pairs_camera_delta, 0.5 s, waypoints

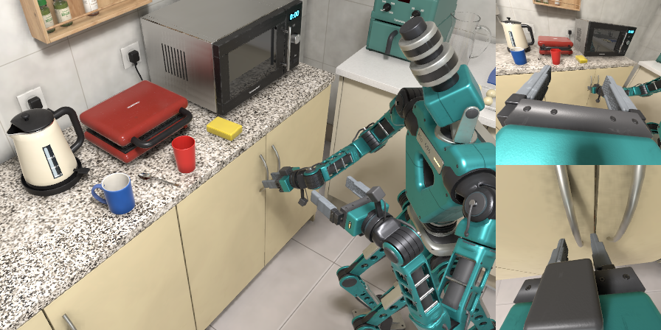R 84 56 1712, -67 5 74, 62 -51 59, 44. L 197 59 1050, -53 -49 70, 85 -29 44, 94. Camera 1370, -2 -76 -65

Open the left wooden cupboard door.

R: position x=-14 y=-4 z=+10 rotation rx=-0.1 ry=-0.1 rz=-0.3 grip=-44 | L: position x=+0 y=+0 z=+0
